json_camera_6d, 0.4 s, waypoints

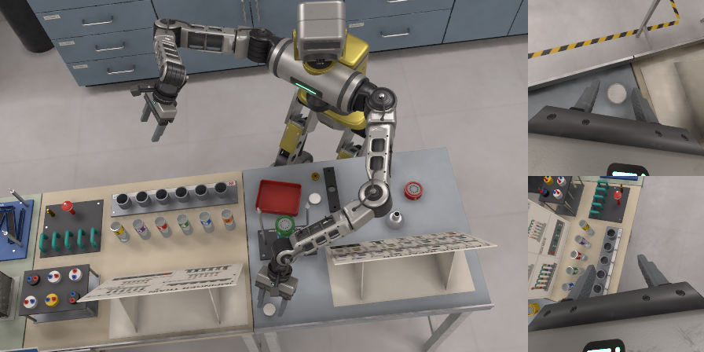R -340 -144 1627, -43 66 62, -49 -75 45, 74. L 20 386 1598, -17 86 49, -91 -33 26, 56. Base. Camera 1625, -8 -48 -88
{"right": {"position": [-0.340, -0.144, 1.627], "rotation": [-0.760, 0.106, -0.641, -0.486, -0.748, 0.453], "gripper": 0.074}, "left": {"position": [0.020, 0.386, 1.598], "rotation": [-0.383, 0.397, -0.834, -0.908, -0.329, 0.260], "gripper": 0.056}, "base": [0.000, 0.000, 0.000]}

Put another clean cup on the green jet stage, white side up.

{"right": {"position": [-0.340, -0.144, 1.627], "rotation": [-0.759, 0.108, -0.642, -0.490, -0.745, 0.454], "gripper": 0.074}, "left": {"position": [0.015, 0.391, 1.609], "rotation": [-0.387, 0.407, -0.828, -0.907, -0.332, 0.260], "gripper": 0.056}, "base": [0.000, 0.000, 0.000]}
